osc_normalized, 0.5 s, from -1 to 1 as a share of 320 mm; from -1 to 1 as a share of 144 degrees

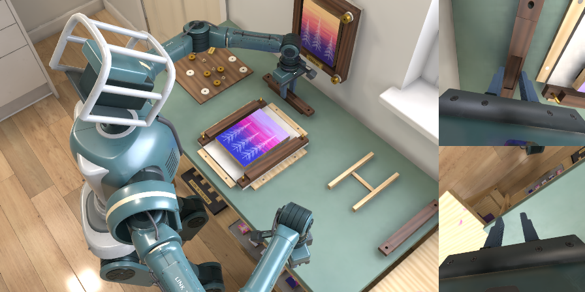R 366 -328 123, -1 1 -100, -2 100 1, 33. L 571 283 33, -1 -1 -100, -92 -40 2, 30. Base. Camera 158 -764 1261, 8 58 -81, 97 -24 -7

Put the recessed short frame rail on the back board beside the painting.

[0.000, 0.000, 0.000, 0.000, 0.000, 0.000, 0.40, -0.018, -0.013, 0.124, 0.000, 0.000, -0.021, 0.63, 0.000, 0.000, 0.000]
